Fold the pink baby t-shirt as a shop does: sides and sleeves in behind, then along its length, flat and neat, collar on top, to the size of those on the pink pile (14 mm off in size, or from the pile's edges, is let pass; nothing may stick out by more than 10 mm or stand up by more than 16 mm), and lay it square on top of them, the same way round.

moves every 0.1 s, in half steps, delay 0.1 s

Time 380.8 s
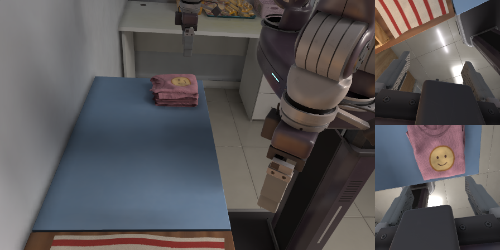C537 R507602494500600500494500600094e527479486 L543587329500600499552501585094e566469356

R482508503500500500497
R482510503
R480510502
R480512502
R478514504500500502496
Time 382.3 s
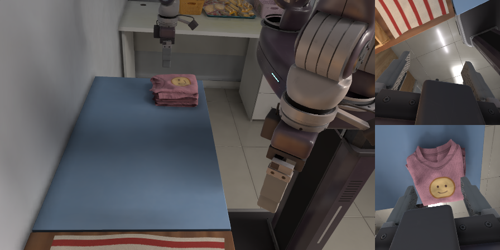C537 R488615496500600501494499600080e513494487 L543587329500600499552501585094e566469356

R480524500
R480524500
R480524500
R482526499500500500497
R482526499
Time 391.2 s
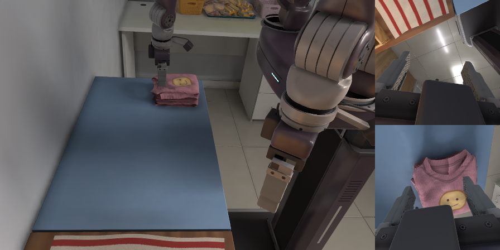C537 R487626488500598520492480598091e507504473 L543587329500600499552501585094e566469356

R507500490508498503500
R509502491508498501500
R507502490508498503500
R505502492508498503500
R505502492508498503500
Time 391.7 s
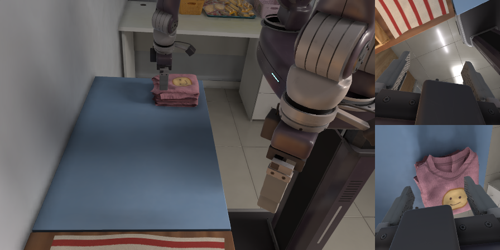C537 R488627485498596527491473596091e508505468 L543587329500600499552501585094e566469356

R507502492506498500500
R505504492506498500500
R504504494506498500500
R504504494504498502500
R504504496504498502500e495504490 Le500502500
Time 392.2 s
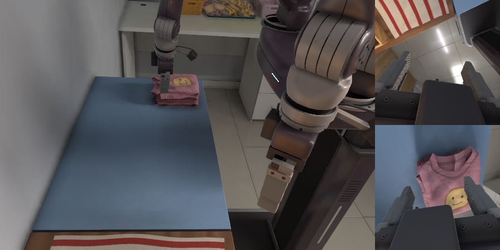C537 R488628484496594533489467594091e509507464 L543587329500600499552501585094e566469356

hold
R502500498
hold
R502498500
hold
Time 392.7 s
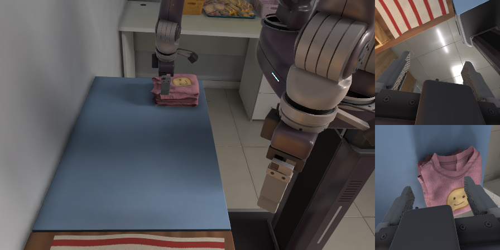C537 R488629483495594534489466593091e508507463 L543587329500600499552501585094e566469356

R502502502
R500506500
R500508500
R500508500
R500510502502500500500
R498510502
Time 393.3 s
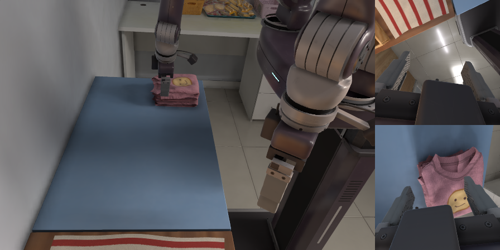C537 R488631483495594534489466593091e507510463 L543587329500600499552501585094e566469356

R498510502
R500510504
R500510504502500500500
R500508504
R500508506
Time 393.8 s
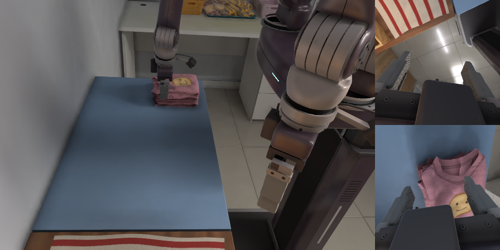C537 R487634484496593536489464593091e506513463 L543587329500600499552501585094e566469356

R499508508502500500500
R499506508
R502502506
R502500506502500502500
R501500508502502502500
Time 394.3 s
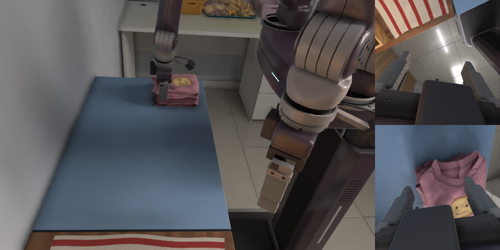C537 R487636485496593537489463592091e506515464 L543587329500600499552501585094e566469356

R501500510
R501498510500502500500
R501498510500502500500
R503498508500504500500
R503498508
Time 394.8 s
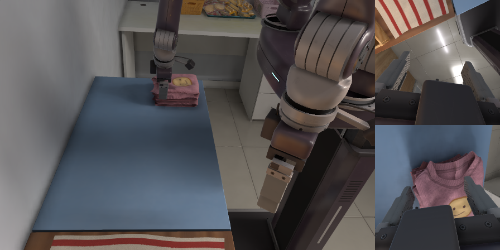C537 R487636488496593537491462592091e506515466 L543587329500600499552501585094e566469356

R503498508500502500500
R501498508500502500500
R502496506502504500500
R501496508
R503496508502504500500
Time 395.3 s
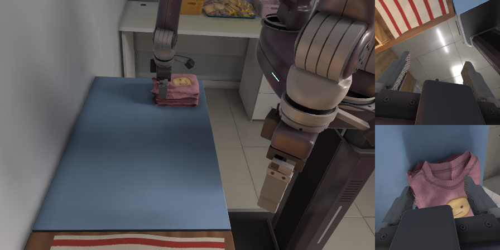C537 R487635489497592538494462592091e505515467 L543587329500600499552501585094e566469356

R503498508502504500500
R504498506502504500500
R502496506
R502496506502504500500
R504496506
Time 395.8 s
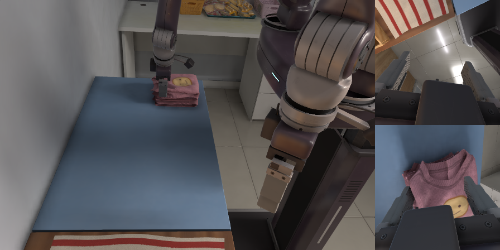C537 R487635491498592539496461592091e505515467 L543587329500600499552501585094e566469356

R504498502502502500500
hold
hold
hold
R502498496
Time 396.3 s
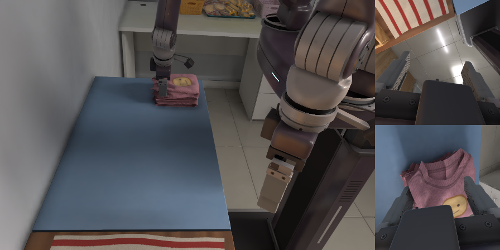C537 R487635491499591540497460591091e505515467 L543587329500600499552501585094e566469356

R503498490
R503496486
R503496484
R503494482
R503490482
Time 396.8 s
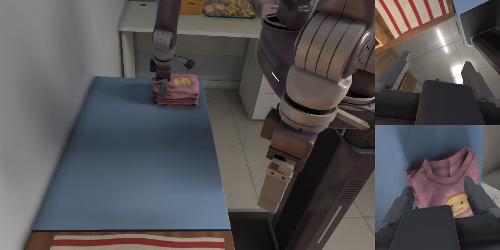C537 R488634488499591541497459591091e505514464 L543587329500600499552501585094e566469356

R503488484
R503486486
R503486490498500500500
R502486496494498500500
R504486500492498499500
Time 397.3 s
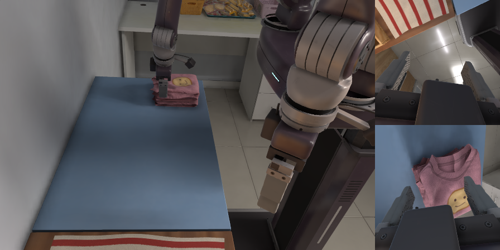C537 R488631484499592539497461592091e506511462 L543587329500600499552501585094e566469356

R504484502492498499500
R506484502492500497500
R508484501492500497500
R508482503492500497500
R510482503492498499500
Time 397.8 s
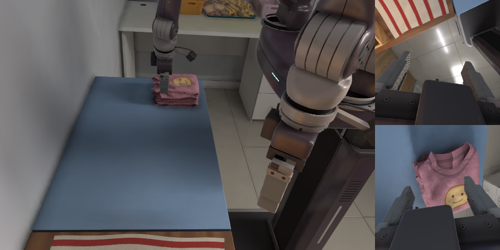C537 R489627485500595532495468595091e508506466 L543587329500600499552501585094e566469356

R510482503492498499500
R510482503492500497500
R510482503490500497500
R510482505490498499500
R510480505492498499500
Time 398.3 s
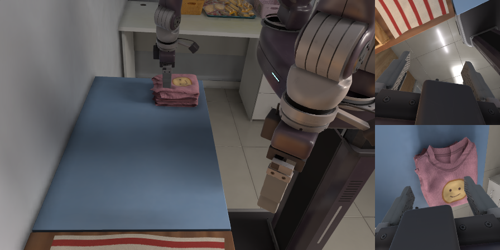C537 R491623485501597524494476597091e509500470 L543587329500600499552501585094e566469356

R512480505494500500500
R512482503494500500500
R512482505494500500500
R512480505496500500500
R514480505496500502500
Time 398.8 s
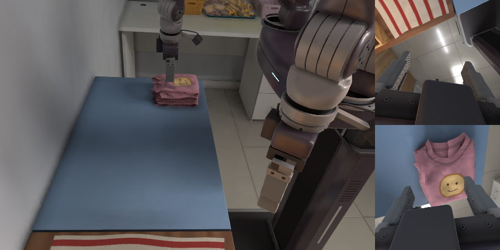C537 R494618486501598519493481598091e512495473 L543587329500600499552501585094e566469356

R514480505494500502500
R513482507494500500500
R515482507494500500500
R515482507494500500503
R515480507494500502500
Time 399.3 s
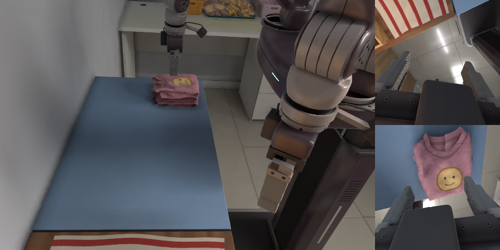C537 R497613488501599514493486599093e515489476 L543587329500600499552501585094e566469356

R515482507
R513482507496500500500
R515482507494500500500
R515482507494500500500
R515484507496500500500
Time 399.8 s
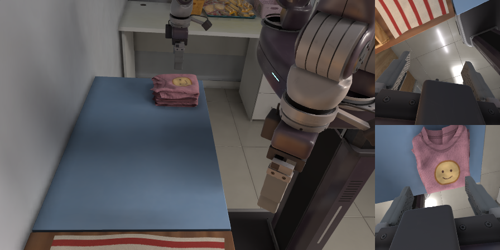C537 R500609489500600509493491599094e519485480 L543587329500600499552501585094e566469356

R515484507496500500500
R515484507496500502500
R513484507496500502500
R513486507496500500500
R515486507496500500500
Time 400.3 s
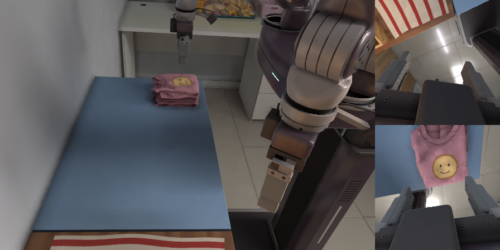C537 R504605491500600505493495600094e523481482 L543587329500600499552501585094e566469356

R513486507496500500500
R513486507496500500500
R511488507496500500500
R512488505
R512490505498500500500
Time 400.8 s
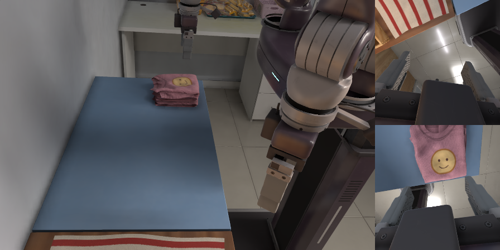C537 R507602492500600502493498600094e526478484 L543587329500600499552501585094e566469356

R512490505498500500500
R510492505498500500500
R506494502498500500500
hold
hold
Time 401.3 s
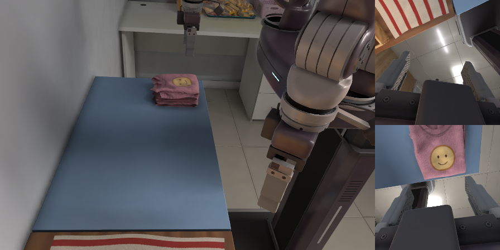C537 R508600493500600500493500600094e528477485 L543587329500600499552501585094e566469356

hold
hold
hold
hold
hold
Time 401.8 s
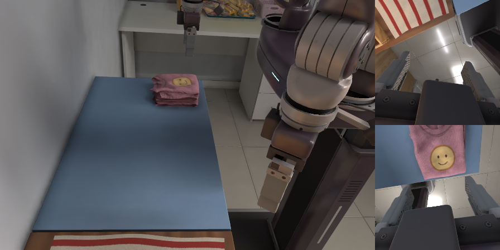C537 R508601493500600500493500600094e528477485 L543587329500600499552501585094e566469356

hold
hold
